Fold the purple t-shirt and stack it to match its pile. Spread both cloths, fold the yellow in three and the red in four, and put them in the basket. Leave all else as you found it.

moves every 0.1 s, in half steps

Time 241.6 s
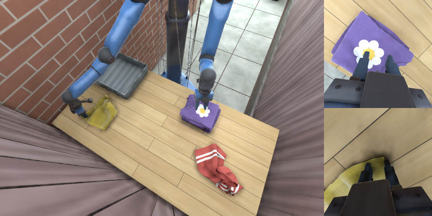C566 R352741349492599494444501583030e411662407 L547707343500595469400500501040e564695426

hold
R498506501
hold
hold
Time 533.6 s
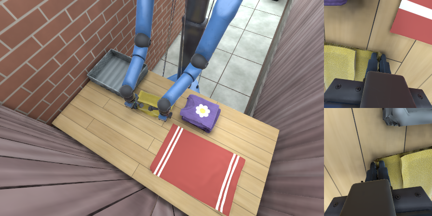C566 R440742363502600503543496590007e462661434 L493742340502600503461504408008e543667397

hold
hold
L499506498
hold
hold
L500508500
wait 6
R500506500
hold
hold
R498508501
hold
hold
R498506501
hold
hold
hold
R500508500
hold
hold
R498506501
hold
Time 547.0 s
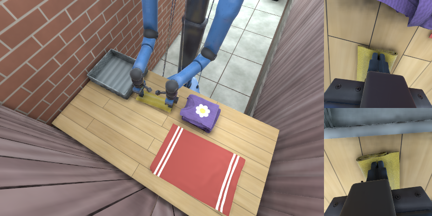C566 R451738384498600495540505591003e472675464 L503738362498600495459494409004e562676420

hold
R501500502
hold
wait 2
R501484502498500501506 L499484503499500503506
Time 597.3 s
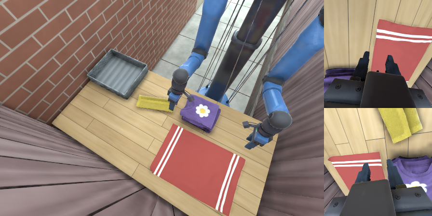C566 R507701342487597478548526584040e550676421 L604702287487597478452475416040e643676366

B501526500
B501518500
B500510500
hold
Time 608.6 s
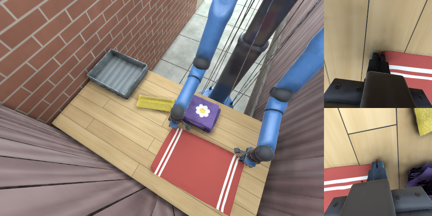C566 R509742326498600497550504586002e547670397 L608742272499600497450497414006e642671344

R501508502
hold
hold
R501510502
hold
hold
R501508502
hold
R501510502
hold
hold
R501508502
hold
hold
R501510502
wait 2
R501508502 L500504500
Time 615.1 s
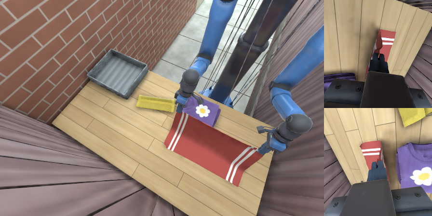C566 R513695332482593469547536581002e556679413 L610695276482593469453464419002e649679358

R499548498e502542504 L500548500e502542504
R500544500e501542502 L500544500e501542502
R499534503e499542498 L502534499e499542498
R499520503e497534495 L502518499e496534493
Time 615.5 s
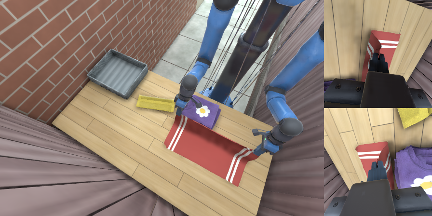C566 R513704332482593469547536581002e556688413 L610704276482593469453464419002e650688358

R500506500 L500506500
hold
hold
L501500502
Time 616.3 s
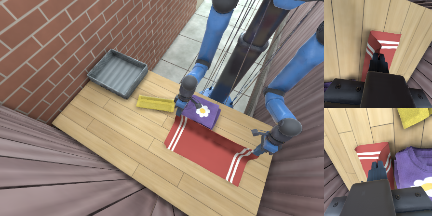C566 R513705332482593469547536581002e555690412 L610705276482593469453464419002e649690358

R497504490507502496500 L496504488508500498500
R490506478509500495500 L490506478510500497500
R485508467508500493500 L486508469509500495500
R482508462508500493500 L481508465508500493500
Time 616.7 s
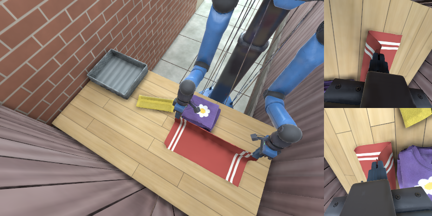C566 R511706328486596475548529583002e552688405 L609707272485596475452471417002e646688350

R480508463509500495500 L481508465511500494500
R481512465509500495500 L481512465511500494500
R483516464509500495500 L483516464509500495500
R482518462509500495500 L483518464509500495500
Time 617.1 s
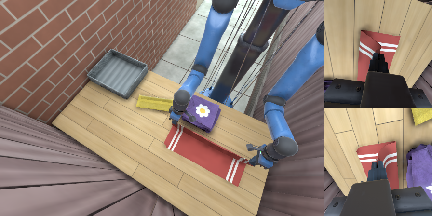C566 R507709320490598482549521584002e547685395 L604710264489598483451480415002e641684340

R482518462509500495500 L483518464509500495500
R480524463509500495500 L481522465508500493500
R481528465509500495500 L482528467506500494500
R482528467507500496500 L483530468507500496500
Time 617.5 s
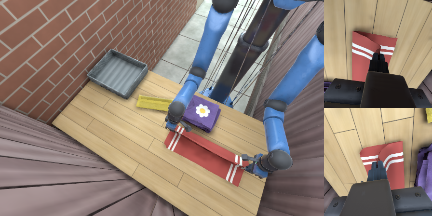C566 R503715311494599489550513586002e542679386 L600715256494599489450487414002e637680331

R485528467507500496500 L486528469507500496500
R487532471507500496500 L488530473507500496500
R488534474505500497500 L488532477505500497500
R488534477504500495500 L488534477505500497500
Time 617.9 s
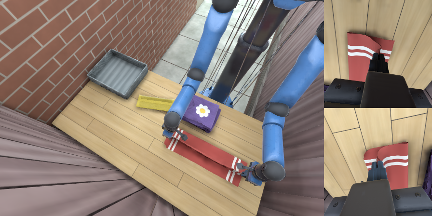C566 R499722305496600494550507586002e538674378 L597722250497600495450494414002e633675324

R489532479504500495500 L490532478505500497500
R491530480505500497500 L492530481505500497500
R493530483504500498500 L494530485
R494528485504500498500 L495530487504500498500
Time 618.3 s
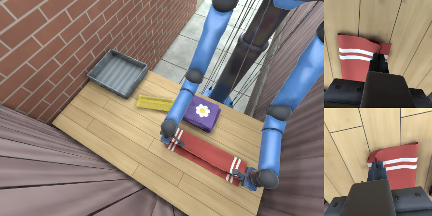C566 R497729300499600498551502586002e535668372 L595729245499600498450498413002e630670318

R495526487 L494526489
R498516492502500499500 L496514493502502499500
L499504498
R500498500 L500498500500500500500
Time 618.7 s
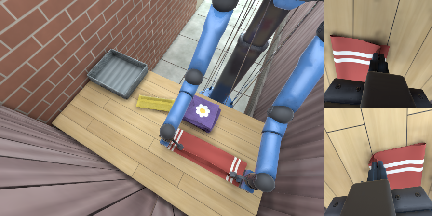C566 R496733298500600500551500586002e533665369 L594733243500600500449500414002e629666315

hold
hold
hold
R499508498502500499500 L499508498502500499500
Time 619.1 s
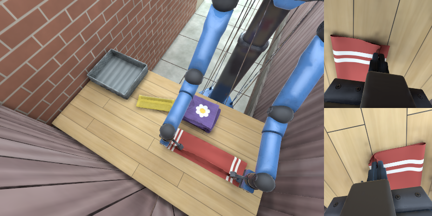C566 R496733298500600499551500586002e533665369 L594733244499600500450500414002e629666315

R497516495 L497518495504500498500
R497520495502500499500 L496520493505500497500
R497520495502500499500 L497518495
R497520495502500499500 L497518495504500498500
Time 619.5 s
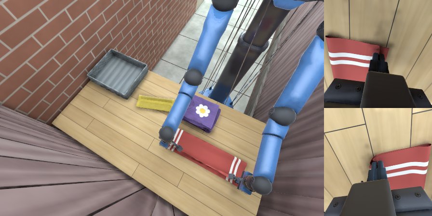C566 R496737297501600501551499586002e531661366 L593737242501600503450503414002e627662311

R498516496502500499500 L498518496504500498500
R499510498 L499510498
hold
hold
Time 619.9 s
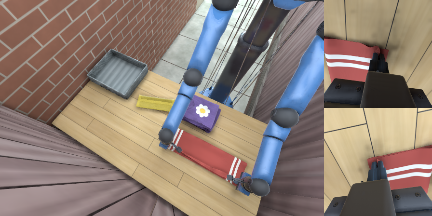C566 R495740296501600502551498586002e530658363 L593740242502600504450505414002e625658308

hold
hold
hold
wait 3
R497482499498500501500 L498482496498500501500
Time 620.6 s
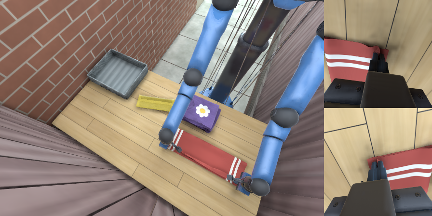C566 R495740296501600502551498586002e530658363 L593740242502600504450505414002e625658308

R495466498496500502500 L495466496495500503500
R495460498496500502500 L495460498493500504500
R496460500496500502500 L496460500491500505500
R501458506495500503500 L503458505493500504500
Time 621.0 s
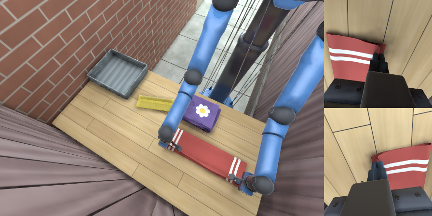C566 R494732296500600499551502586002e531662367 L592732241499600499450499413002e627664313

R509458516495500503500 L508458514495500503500
R512458518495500503500 L510458519495500503500
R512456518495500503500 L511456521495500503500
R511456521496500502500 L513456520496500502500
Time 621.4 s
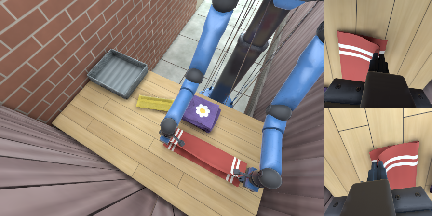C566 R496724299497600494550506586002e535670374 L594724244497600495450494414002e631671320

R511458521496500502500 L513458520496500502500
R514464526495500503500 L515464524495500503500
R517470532495500503500 L516470530495500503500
R518472533495500503500 L518472533495500503500
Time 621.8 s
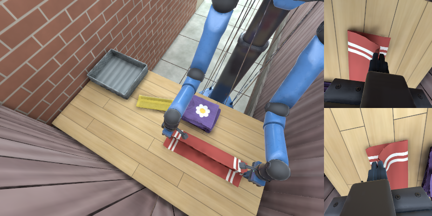C566 R499714305495599490550511586002e539675380 L597714250494599491450489414002e634676326

R520470532494500506500 L520472532493500504500
R520472532494500506500 L520472532493500504500
R518474533493500504500 L521474534493500504500
R521480539493500504500 L523480538491500505500
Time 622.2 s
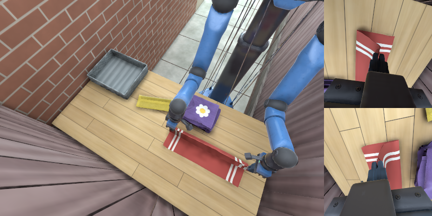C566 R504708312491598485550518585002e543680387 L602708257491598485451482415002e638681333

R526486545489500506500 L525486546489500506500
R529488550488500507500 L527488549489500506500
R529490550489500506500 L528490548489500506500
R525502543491500505500 L525502543491500505500
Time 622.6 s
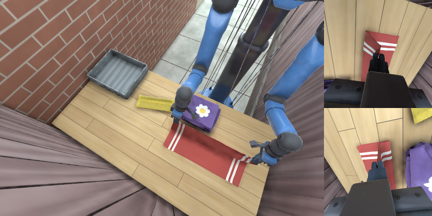C566 R510705323487596476549527583002e549686400 L608705268487596477452473417002e644687345

R520516537493500504500 L521516539493500504500
R518522533495500503500 L519522535495500503500
R517520532495500503500 L519520531495500503500
R511512521 L512512518
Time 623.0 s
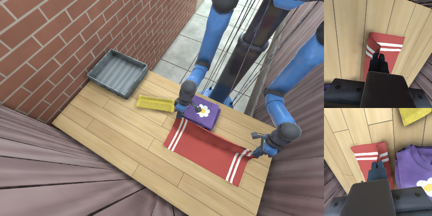C566 R514709330484595472548532582002e555690411 L612709276484595473452468418002e649690357

L504504507498500501500
hold
hold
hold
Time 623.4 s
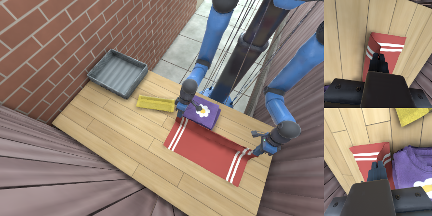C566 R515710331484595472548532582002e556690412 L613710276484595472453468418002e650690359

R500500500
L501498502
hold
hold
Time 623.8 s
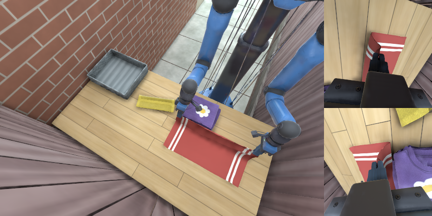C566 R515710331484595472548532582002e556690412 L613710277484595472453468418002e650690359

hold
hold
R499498498 L499500498
R492498486502500499500 L492498486502500499500
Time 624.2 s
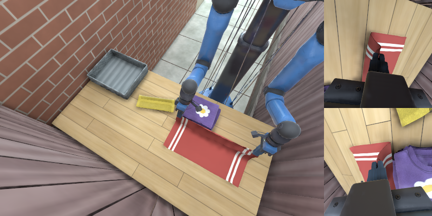C566 R515710331484595472548532582002e556690412 L612710276484595472452468418002e650690358

R486498474505500497500 L485496472505500497500
R481498465507500496500 L481496465509500495500
R482498462509500495500 L481498465509500495500
R483496464509500495500 L482498467507500496500
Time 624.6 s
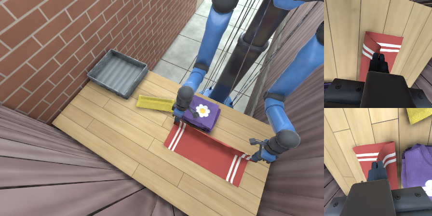C566 R511709323487597478549526584002e551688403 L608709269487597478452475416002e646688349

R483496468507500496500 L483496468507500496500
R484502470505500497500 L484502470507500496500
R484508470505500497500 L484510470507500496500
R484512470507500496500 L482514471505500497500
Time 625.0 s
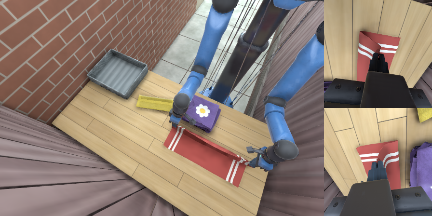C566 R507710317490598482549521585002e546684394 L605710263490598483451480415002e641684339

R482514471507500496500 L482514471505500497500
R483514473505500497500 L484512470504500495500
R485514472505500497500 L484514470506500494500
R483522468507500496500 L484522470507500496500
